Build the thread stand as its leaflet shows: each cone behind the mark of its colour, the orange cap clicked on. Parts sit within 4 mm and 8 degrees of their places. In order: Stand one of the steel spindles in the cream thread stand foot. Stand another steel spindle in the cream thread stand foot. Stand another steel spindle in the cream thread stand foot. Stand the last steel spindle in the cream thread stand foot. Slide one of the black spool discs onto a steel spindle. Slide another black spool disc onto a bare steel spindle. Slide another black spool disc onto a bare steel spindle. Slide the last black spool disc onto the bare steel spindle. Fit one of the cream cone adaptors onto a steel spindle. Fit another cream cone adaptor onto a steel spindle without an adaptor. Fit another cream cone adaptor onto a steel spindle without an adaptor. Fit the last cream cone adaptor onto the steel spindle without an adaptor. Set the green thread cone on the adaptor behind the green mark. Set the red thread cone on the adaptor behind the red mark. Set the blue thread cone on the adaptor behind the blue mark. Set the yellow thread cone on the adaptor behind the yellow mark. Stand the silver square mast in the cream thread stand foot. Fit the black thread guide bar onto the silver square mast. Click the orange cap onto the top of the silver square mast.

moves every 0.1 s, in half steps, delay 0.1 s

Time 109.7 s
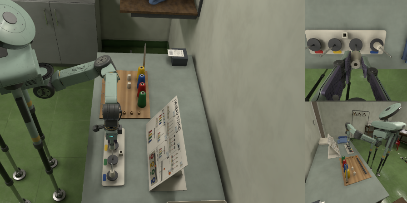C549 R472799441500600500506500400022e456753529

R500518500
R500538500
R500560500
R500572500
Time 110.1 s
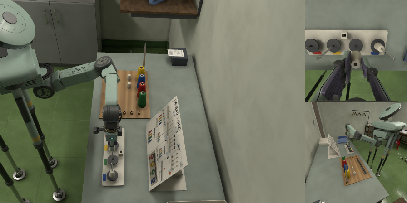C549 R472809441500600500506500400023e458757529

R500578500
R500578500
R500568500
R500556502
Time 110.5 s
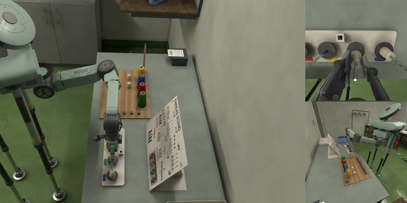C549 R472822441500600500506500400022e460764530

R500538500
R500522500
R500510500
hold
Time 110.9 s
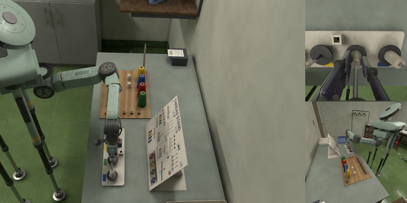C549 R472828441500600500506500400022e461766530

hold
R500502500500500500513
hold
R500500500
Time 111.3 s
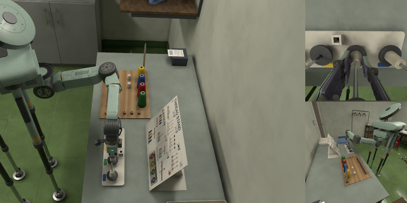C549 R472828441500600500506500400031e461767531

hold
hold
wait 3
R500480500
R500456500
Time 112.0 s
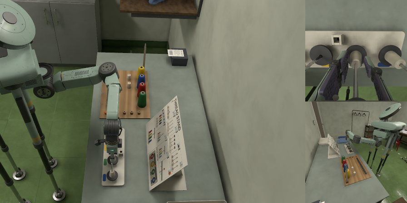C549 R472828441500600500506500400036e460766531

R500424500
R500404502
R501398508
R502406518500500500506
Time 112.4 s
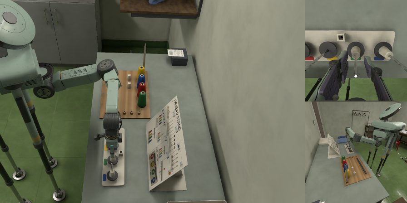C549 R472812441500600499506499400036e458758530

R505432548
R509466580
R511488605
R511498616
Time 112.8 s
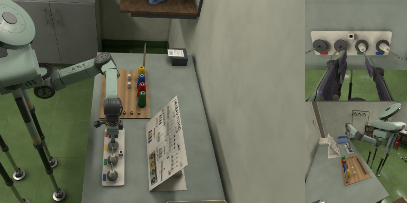C549 R474799453500600499506499400042e454754543

R511500616
R511500618e460506599
R511500618
R511502620
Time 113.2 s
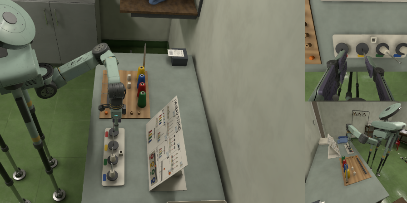C549 R476799477500600499506499400042e446756564

R513506617
R513510615
R510516614
R510522614e443520569
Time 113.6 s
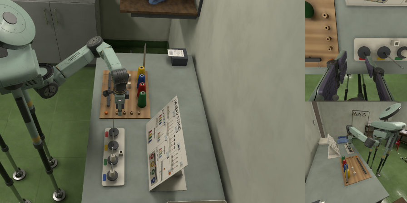C549 R478800502500600499506499400042e436761582

R512528613e432498562
R512530611e432498556
R510532612
R510534614502500500500
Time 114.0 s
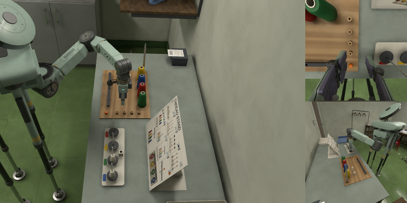C549 R481807528500600499506499400042e422764595

R512534609
R512532609
R510534612
R510534612
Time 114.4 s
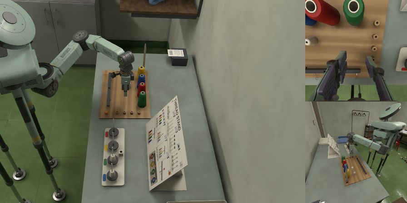C549 R483813548500600499506499400042e411771603

R510534614
R510532608
R510530595
R509526582
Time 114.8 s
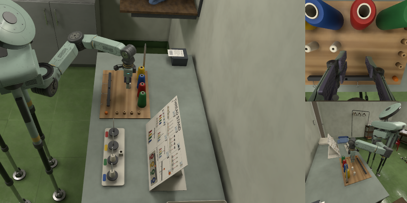C549 R485820572500600499506499400042e403776607

R506518556
R504510536
R502504518
hold
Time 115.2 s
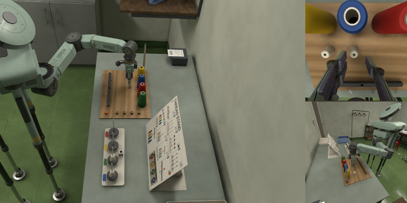C549 R486824583500600500506500400042e401778608

hold
hold
R500518500500500500496
R502536500
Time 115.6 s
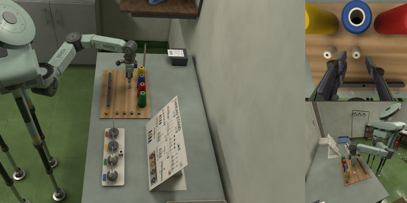C549 R486825583500600500506500400040e401778608

R502546500
R500546498
R500534498
R500522500
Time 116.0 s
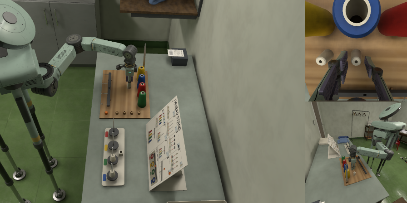C549 R486834583500600500506500400038e400783609

R500510500
hold
hold
R500498500500500500478
hold
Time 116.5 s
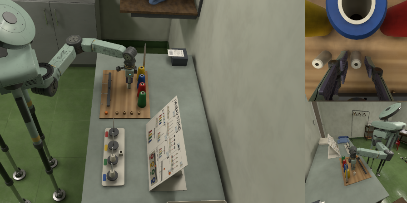C549 R486835583500600500506500400038e400783609

hold
hold
hold
hold
hold
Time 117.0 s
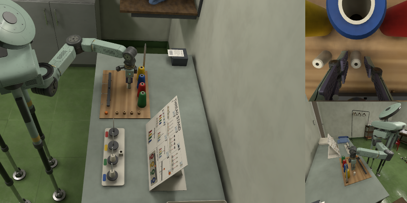C549 R486835583500600500506500400026e400783609

hold
hold
hold
R500502500500500500492
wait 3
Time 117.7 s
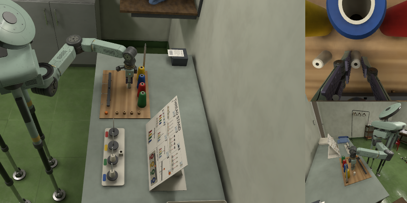C549 R486835583500600500506500400022e400783609

hold
R500484498
R499464492
R499444472
R496438446
R494446422
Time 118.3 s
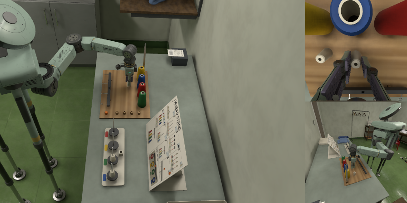C549 R486827579500600500506500400022e402778608

R492454406
R489460401
R491460396e534452476
R491462398e531436470
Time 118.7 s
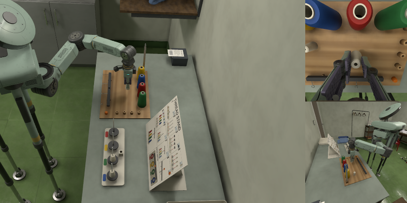C549 R484816557500600500506500400022e408770604

R491460396
R491460396
R491460400
R491460398
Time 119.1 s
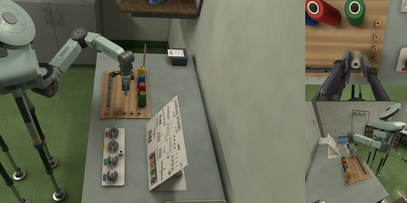C549 R482809538500600500506500400022e417761596

R491460398e554476456
R491460398e555480452
R491464398
R491466394
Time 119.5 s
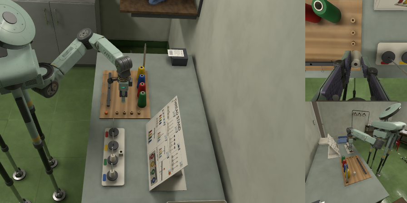C549 R480800517500600500506500400022e428755586

R491472394
R490482392
R491490394
R491496394e550496426
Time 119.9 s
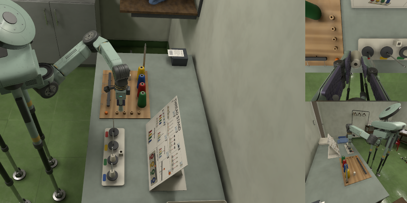C549 R478795492500600500506500400022e439750571

R490498392
R492502404
R492502424e534506442
R494500448e530520459
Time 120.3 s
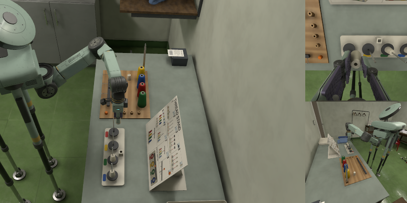C549 R476795474500600501506501400022e448750556

R499500468e521522476
R498500484e513514487
R499500494
hold
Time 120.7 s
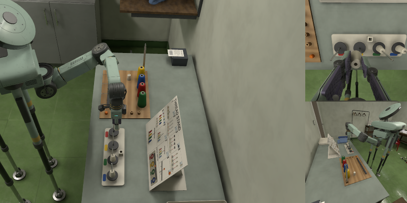C549 R476795468500600500506500400022e451753553

hold
hold
R489502489
R478504478
R475508477
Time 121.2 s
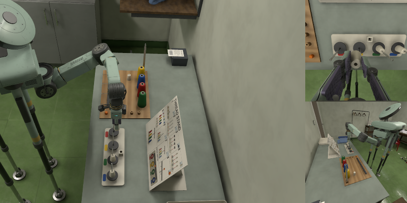C549 R474795466500600500506500400022e451752551

R482508484
R491510493
R496512496
R498514498
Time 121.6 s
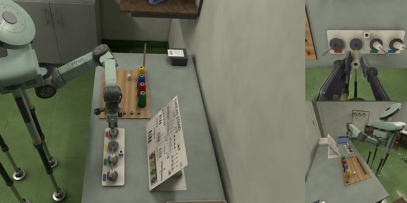C549 R471797463500600500506500400022e452753550

R500512500
hold
hold
R500500500
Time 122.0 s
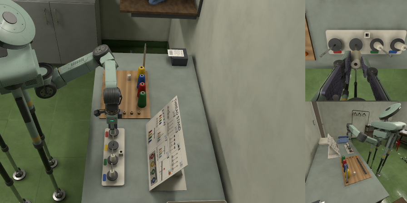C549 R471799463500600500506500400022e452753550

hold
R500504500
R500518500
R500536500
R500558500
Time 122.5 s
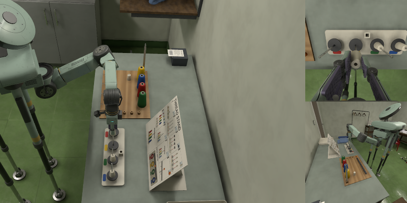C549 R471803463500600500506500400022e452755551

R500574500
R500582500
R500576500
R500568500
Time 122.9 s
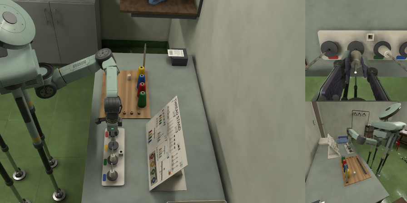C549 R471819463500600500506500400022e455762552

R500554500
R500538500
R500524500
R500510500
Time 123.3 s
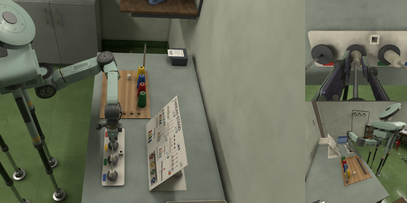C549 R471828463500600500506500400022e456766552

hold
hold
R500502500500500500513
hold
hold
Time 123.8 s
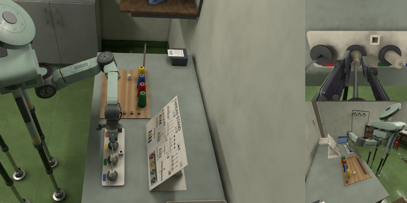C549 R471828463500600500506500400029e456767552

hold
hold
hold
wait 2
R500480500
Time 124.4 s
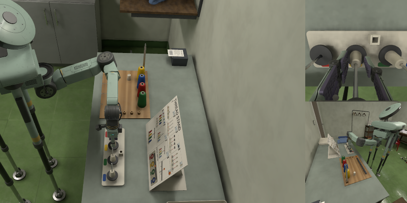C549 R471828463500600500506500400036e456767552

R500456500
R500428500
R500406502
R501398506
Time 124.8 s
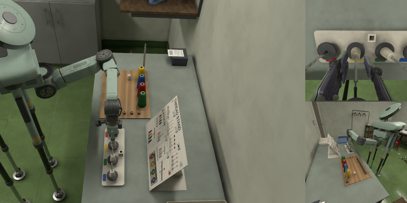C549 R471814463500600500506500400036e454760552

R502406516500500500506
R505432546
R506464576502498502500
R511486599502496502500
